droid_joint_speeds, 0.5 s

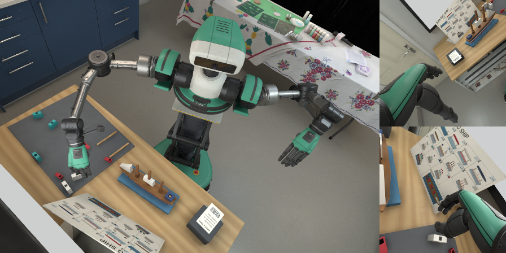R joints 96 78 -95 90 106 -48 -23, 547 -383 132, 1 5 -100, 87 49 3, 25, tips 15 26 124, 24 66 125, 6 66 125, -10 40 65, -21 39 60. L joints 92 118 -50 120 124 -84 -18, 297 412 364, 0 0 -100, -87 49 0, 96, tips 15 12 123, 21 -106 124, 4 -106 125, -13 -107 122, -28 -104 102. Torso joints 244. Base. Camera 894 -8 1146, -59 -1 -81, -25 95 17

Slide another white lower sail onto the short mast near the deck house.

[-0.28, -0.21, 0.10, -0.65, 0.50, -0.17, -1.05, 0.72, -0.001, -0.002, 0.001, 0.001, 0.002, 0.001, 0.000, 0.003, 0.001, 0.002, 0.000, 0.001, 0.000, 0.000, 0.000, 0.00, 0.00, 0.00, 0.00, 0.00, 0.00, 0.00, 0.00, 0.000, 0.000, 0.000, 0.000, 0.000, 0.000, 0.000, 0.000, 0.000, 0.000, 0.000, 0.000, 0.000, 0.000, 0.000, 0.000, 0.000, 0.000, 0.000]
